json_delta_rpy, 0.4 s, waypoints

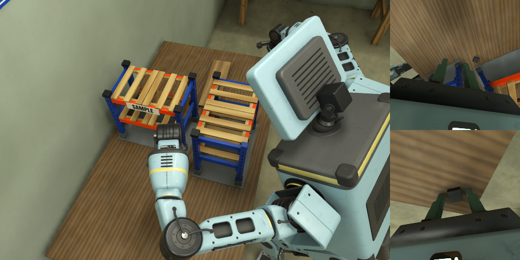R 552 -583 16, 0 0 -100, 75 -66 0, 50. L 475 301 233, 0 1 -100, 94 -35 0, 35. Base. Camera 71 638 1198, 38 -43 -82, -79 -61 -4

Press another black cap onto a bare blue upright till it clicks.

{"right": {"grip": 0.04}, "left": {"position": {"x": 0.0, "y": 0.0, "z": -0.1}}}
